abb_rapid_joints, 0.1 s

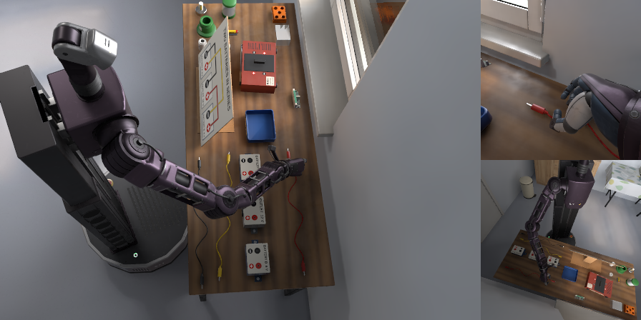R joints 43 36 -69 57 31 -17 77, 610 -216 37, 22 42 -88, 93 -36 6, 13, tips 14 22 91, 14 58 92, 5 36 63, -8 34 55, -18 33 50. Torso joints 725. Base. Camera 90 -630 1503, 22 31 -92, 90 -43 7
MoveAbsJ [42.6,35.7,-69.3,56.8,31.3,-17.5,77.0], vmax, fine, tool0;
g_MoveTo 12.8;
Set_thumb [13.8,21.6,90.5];
Set_index [14.3,57.5,91.7];
Set_middle [5.0,36.5,62.8];
Set_ring [-8.5,33.6,55.1];
Set_little [-17.6,33.2,49.8];
Set_torso [724.8];
Set_base [0.0,0.0,0.0];

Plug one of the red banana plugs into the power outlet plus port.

MoveAbsJ [42.5,35.9,-69.2,57.2,31.2,-17.7,77.1], vmax, fine, tool0;
g_MoveTo 13.1;
Set_thumb [13.8,21.6,90.2];
Set_index [13.6,57.2,91.8];
Set_middle [5.0,37.2,62.4];
Set_ring [-8.6,33.7,55.1];
Set_little [-17.7,33.2,50.1];
